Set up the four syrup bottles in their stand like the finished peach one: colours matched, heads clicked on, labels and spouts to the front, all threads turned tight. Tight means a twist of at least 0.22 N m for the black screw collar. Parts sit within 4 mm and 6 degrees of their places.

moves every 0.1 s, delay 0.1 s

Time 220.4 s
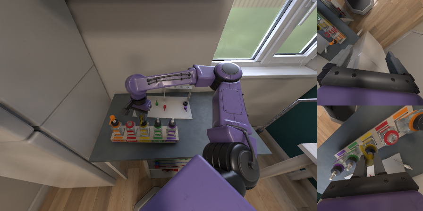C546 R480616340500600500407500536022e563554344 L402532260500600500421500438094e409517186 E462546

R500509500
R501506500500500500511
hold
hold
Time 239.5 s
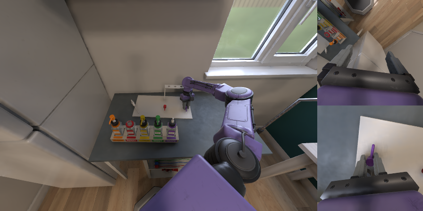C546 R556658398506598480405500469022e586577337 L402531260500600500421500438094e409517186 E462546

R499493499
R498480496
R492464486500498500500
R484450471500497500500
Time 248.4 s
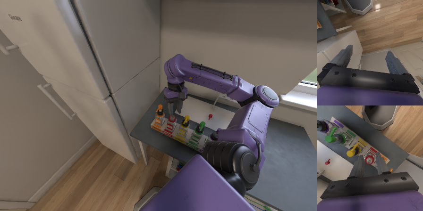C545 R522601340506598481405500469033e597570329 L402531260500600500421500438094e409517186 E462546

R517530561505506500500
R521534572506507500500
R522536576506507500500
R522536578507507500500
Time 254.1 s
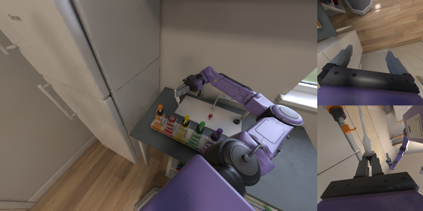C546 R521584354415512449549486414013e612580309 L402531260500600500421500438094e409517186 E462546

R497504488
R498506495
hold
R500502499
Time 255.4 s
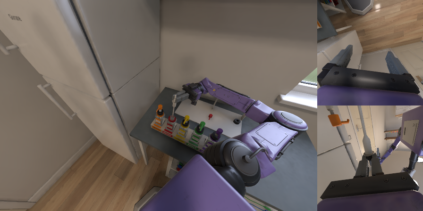C546 R520589350414499448552500414013e612582308 L402531260500600500421500438094e409517186 E462546

hold
hold
hold
R500514500
R500529500
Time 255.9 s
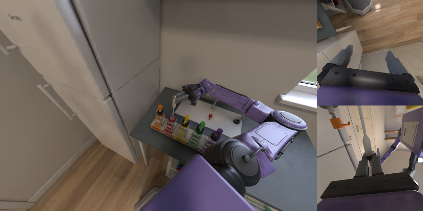C546 R520590350414500448552500414013e612582308 L402531260500600500421500438094e409517186 E462546

R500546500
R500553500
R500550500
R500542500
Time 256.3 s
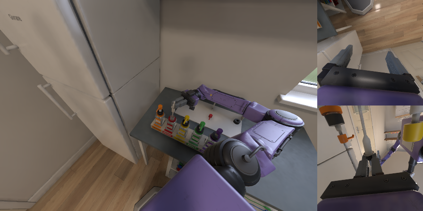C546 R520604350414499448552500414013e611581311 L402531260500600500421500438094e409517186 E462546

R500533500
R500527500
R500523499
R500521500
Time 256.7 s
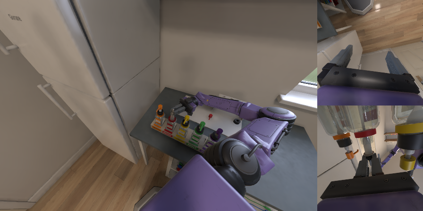C546 R520614350414499448552500414013e609581314 L402531260500600500421500438094e409517186 E462546

R500518500500500499500
R500515500501500498500
R500509500501500497500
hold
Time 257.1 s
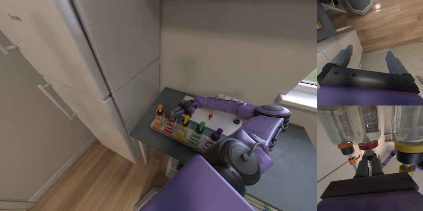C545 R520619350414499448552501414013e607581316 L402531260500600500421500438094e409517186 E462546

R500504501500500498500
R500501501499500500500
R500500501
hold
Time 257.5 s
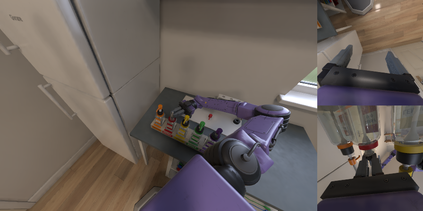C545 R520619350414499448552500414013e608581316 L402531260500600500421500438094e409517187 E462546

hold
hold
R500500500500500500512
hold
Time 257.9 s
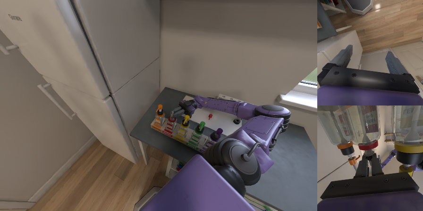C545 R520619350414499448552500414014e608581316 L402531260500600500421500438094e409517186 E462546

hold
hold
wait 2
R502485500500500499500
R507471501498501495500
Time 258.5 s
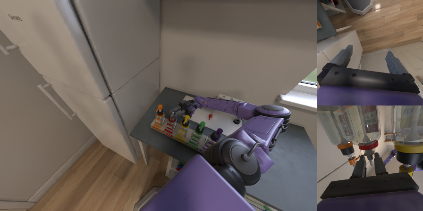C546 R520619350414499448552500414025e608581315 L402531260500600500421500438094e409517186 E462546

R523457503494502484500e518499468
R543456504489504471500
R563471507484509458500
R577493509481514450500
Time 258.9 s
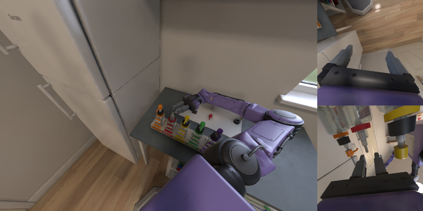C546 R529607351414512450548484414025e614581304 L402531260500600500421500438094e409517186 E462546

R585514511479521447500
R588527512480526447500
R590532513482531448500
R591534513484535450529
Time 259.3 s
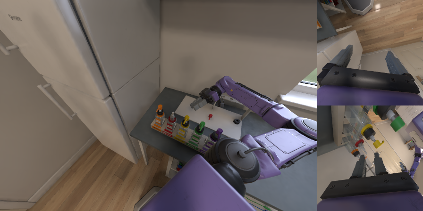C546 R552609354421547461514451414025e617576295 L402531260500600500421500438094e409517186 E462546

R592534513487540453500
R593533513491544456500
R594532514495548459500
R595531514499551462500
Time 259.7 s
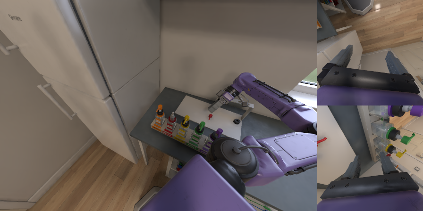C546 R585621360446583483443450435054e619567284 L402531260500600500421500438094e409517186 E462546

R595531514504553466500
R595531514508554469500
R594533514513554473500
R591536514517553477500
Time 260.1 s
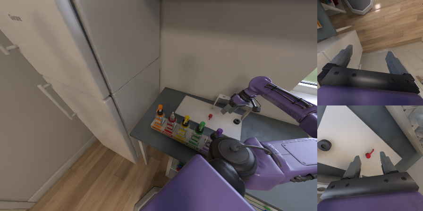C546 R611630364475596506406477474054e619564278 L402531260500600500421500438094e409517186 E462546

R579540512518546482500
R564542509517537487500e501508495
R542537506513524492500e501510498
R524530503508513495500e501509500
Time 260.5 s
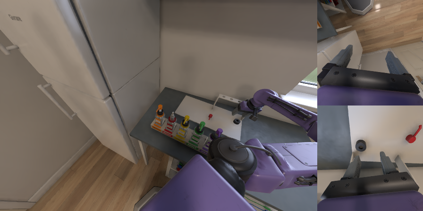C546 R639643369508595531404499529054e619565274 L402531260500600500421500438094e409517186 E462546

R510520501504506497500e501507502
R504513500e501505503
Re500501500
hold
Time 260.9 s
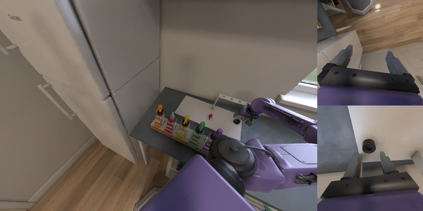C546 R644649369514593535407500537054e619567274 L402531260500600500421500438094e409517186 E462546

hold
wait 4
R499500501
hold
hold
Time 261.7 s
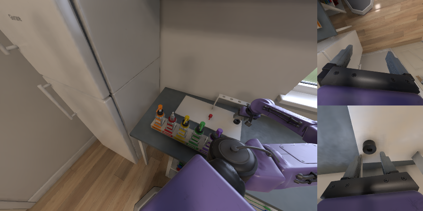C546 R644650369514593535407500537054e619567275 L402531260500600500421500438094e409517186 E462546

hold
R499508499
R499516499
R498521499
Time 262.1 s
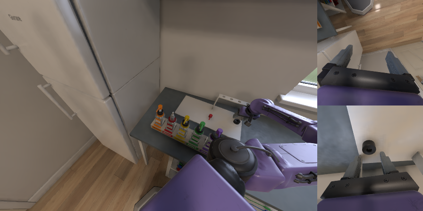C546 R643652369514593535407500537054e620567275 L402531260500600500421500438094e409517186 E462546

R499519500
R500513499
R500508499
hold
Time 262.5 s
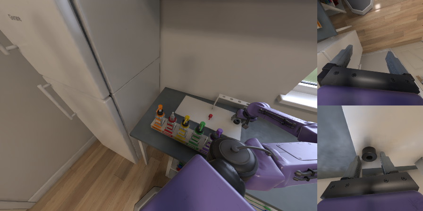C546 R643657369514593535407500537054e620568277 L402531260500600500421500438094e409517186 E462546

hold
hold
R500500501500500500479
hold
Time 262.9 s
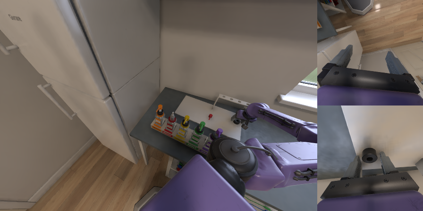C546 R643658369514593535407500537037e620569277 L402531260500600500421500438094e409517186 E462546

R500500500
hold
R499498499500499500495
R495487499499496499500
R488474498496491497500
R469462495491477493500e498484491
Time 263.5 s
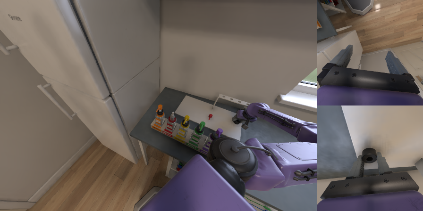C546 R642656369514593535406501535038e619567276 L402531260500600500421500438094e409517186 E462546

R451456492486462490500
R435457490482449488500
R428461488480443488500
R425467488480440489500
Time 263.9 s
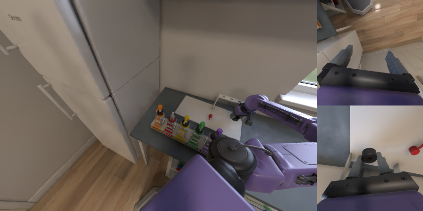C546 R627642367512596526401514493038e618560274 L402532260500600500421500438094e409517186 E462546

R424470487480439491500e498491512
R424472487480438493500e499495517
R424472487481437496500
R424471487481437498500
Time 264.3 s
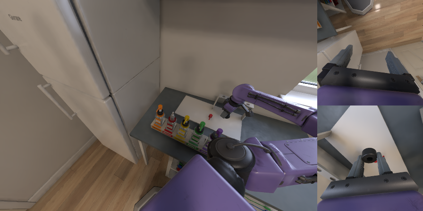C546 R606634363510599513424516437038e618558276 L402531260500600500421500438094e409517186 E462546

R424471488481437500500
R423471488482437503500
R424472488482437505500
R424471487483437508500
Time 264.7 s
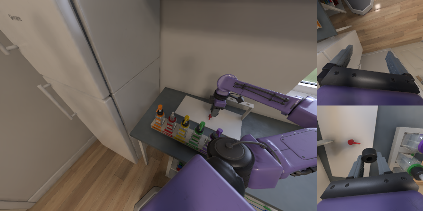C546 R578623358507600497493497400038e616558290 L402531260500600500421500438094e409517186 E462546

R424471487483437510500
R423471487484438513500
R423472487484438515500
R423473487485439517500
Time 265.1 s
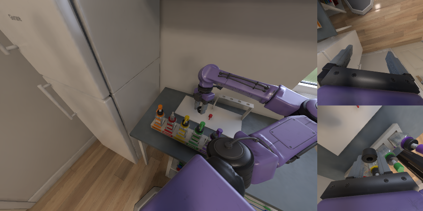C546 R554614354504598482559483421038e611564309 L402531260500600500421500438094e409517186 E462546

R425477487486440519500
R431484489487445519500
R440493490489453518500
R457503493492467514500e472516530
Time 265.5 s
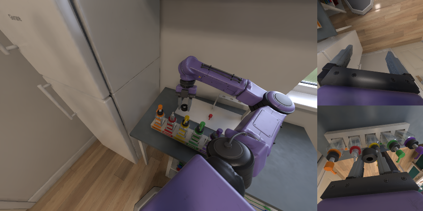C546 R531607350502595468597490477038e598574328 L402531260500600500421500438094e409517186 E462546

R473510495495480509500e484507515 Le498500499
R488511498
R495508499
R499504500500499501500
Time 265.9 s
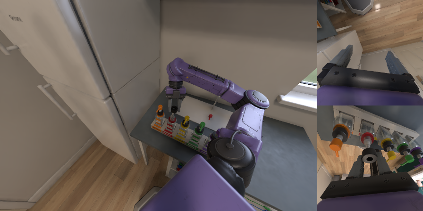C546 R522610348501593462600500501038e594576331 L402532260500600500421500438094e409517186 E462546

hold
hold
hold
hold
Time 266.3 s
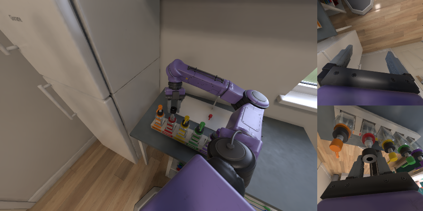C546 R521611348500593462600500502038e594576331 L402532260500600500421500438094e409517186 E462546

R501507498
R501515496
R500521496
R500522498
R500521499
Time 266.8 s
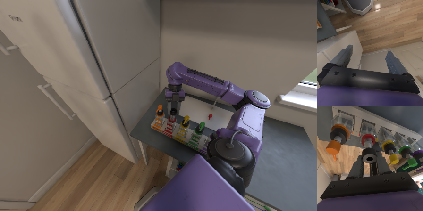C546 R522614348501593462600500502038e595576331 L402532260500600500421500438094e409517186 E462546

R500520500
R500518500
R500516500
R500511500
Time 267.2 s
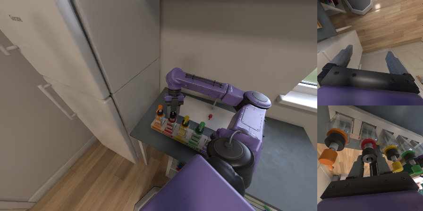C546 R522622347501593462600500502038e596577330 L402532260500600500421500438094e409517186 E462546

hold
hold
hold
hold
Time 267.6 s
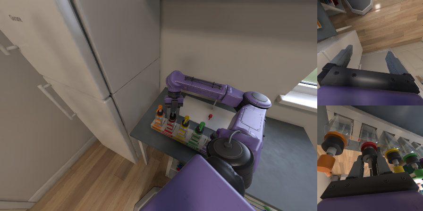C546 R522624347500593462600500502038e596577330 L402532260500600500421500438094e409517186 E462546

R500500500500500500510
R500500500500500500509
hold
hold
R500500500503495502500
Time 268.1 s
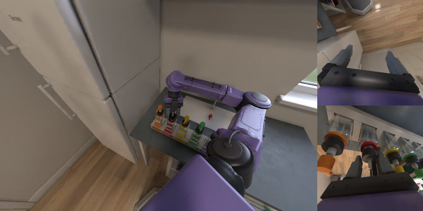C546 R522624347500593462600500502047e596577330 L402532260500600500421500438094e409517186 E462546

R500500501506486505500
R500500503511471509500
R500501504516457513500
R500502505520447513500
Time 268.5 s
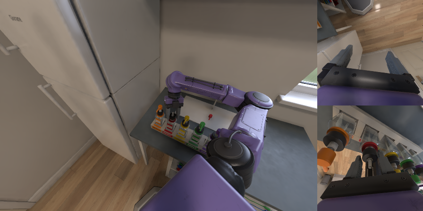C546 R522624348501596472596507527047e597576329 L402532260500600500421500438094e409517186 E462546

R501502505522442512500
R500502505520445508500
R500502504516455505500
R500502503511469502500
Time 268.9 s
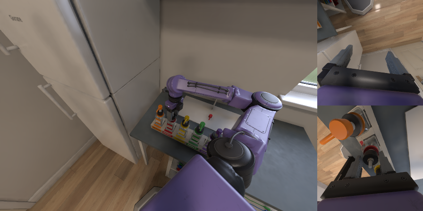C545 R522625350500600495562504579047e601574325 L402532260500600500421500438094e409517186 E462546

R500501502506483501500
hold
hold
hold
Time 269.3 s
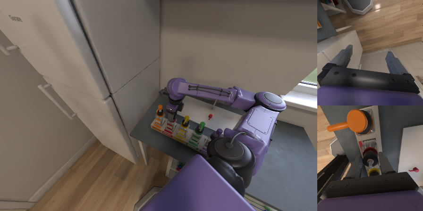C546 R522625350500600500549500587047e601573324 L402532260500600500421500438094e409517186 E462546

hold
R500500501
R500500501500500500487
R500500501
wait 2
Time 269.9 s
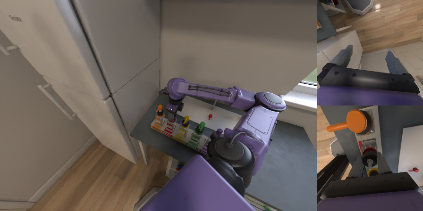C546 R522625351500600500549500587038e601573324 L402532260500600500421500438094e409517186 E462546

R500500500500503500495
R500500500500519500500
R500500500500538500500
R500500500500557500500
R500500500500568500500
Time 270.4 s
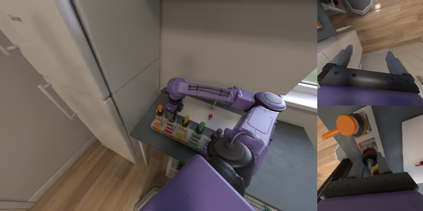C546 R522625350500600500575500566038e601573324 L402532260500600500421500438094e409517186 E462546

R501500500500574500500
R501500500500576500500
R501500500500576500500
R500500500500576499500
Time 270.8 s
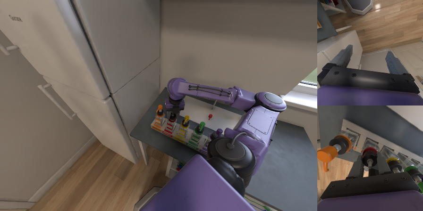C546 R522625350499600500599501489038e602573324 L402532260500600500421500438094e409517186 E462546

R500501501500576499500
R500501501500577499500
R501500501500577500500
R501500500500577500500
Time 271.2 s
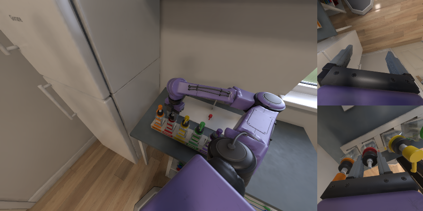C546 R522625351500600500557500418038e601574325 L402532260500600500421500438094e409517186 E462546

R501500500500576500500
R500501500500576500500
R500501500500576500500
R500501500500577500500
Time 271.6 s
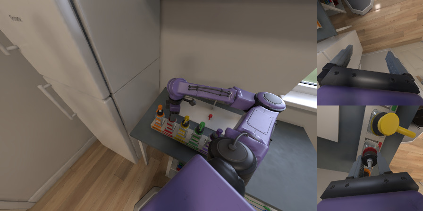C546 R522625351500600500475500403038e601574324 L402532260500600500421500438094e409517186 E462546

R500501500500577500500
R500500500500577500500
R500500500500576500500
R500500500500576500500
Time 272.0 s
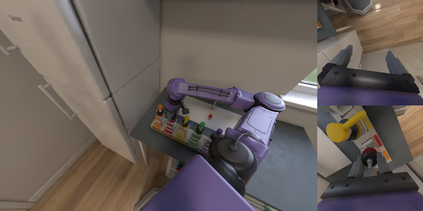C546 R522625350500600500410500456038e601574324 L402532260500600500421500438094e409517186 E462546

R500500500500576500500
R500500500500576500500
R500500500500572500500
R500500500500564500500
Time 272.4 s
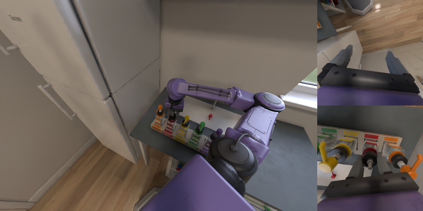C546 R522626350500600500408500538038e601574325 L402532260500600500421500438094e409517186 E462546

R500500500500544500500
R500500500500524500500
hold
hold
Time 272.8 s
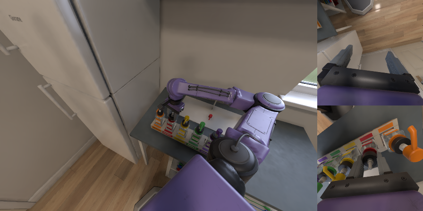C546 R522626351500600499429500570038e601574325 L402532260500600500421500438094e409517186 E462546

hold
hold
R500500500501500500510
R500500500501500500509
hold
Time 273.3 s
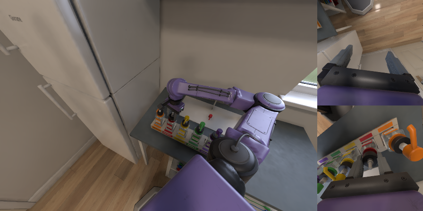C546 R522626351500600500429500571047e601574324 L402532260500600500421500438094e409517186 E462546

hold
R501500500500490500500
R501500500500472500500
R500500500500452500500
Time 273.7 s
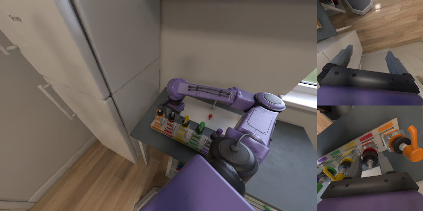C546 R522626351500600500423500563047e602574324 L402532260500600500421500438094e409517186 E462546

R500500500500437500500
R500500500500430500500
R500500500500426499500
R500500500500425499500
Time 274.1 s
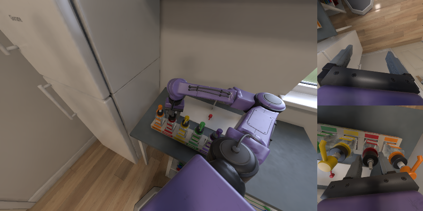C546 R522626351500600500400500505047e602574324 L402532260500600500421500438094e409517186 E462546

R500499500500424500500
R500500500500424500500
R500500500500424500500
R500500500500425500500
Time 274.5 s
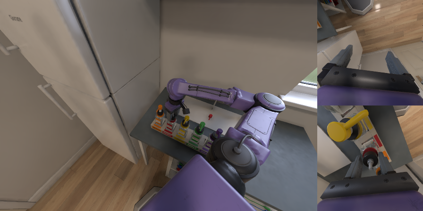C546 R522626351500600500438500421047e601574324 L402532260500600500421500438094e409517186 E462546

R500500500500425500500
R500500500500425500500
R500500500500424500500
R500500500500424500500
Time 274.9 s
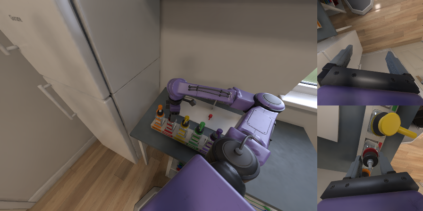C546 R522626351500600500518500402047e601574324 L402532260500600500421500438094e409517186 E462546

R500500500500424500500
R500500500501424500500
R500499500501424500500
R500500500500424500500
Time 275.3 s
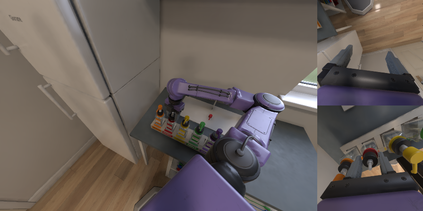C546 R522626351500600500586500449047e601575324 L402532260500600500421500438094e409517186 E462546

R500500500500425500500
R500500500500425500500
R500500500500425500500
R500499500500427500500
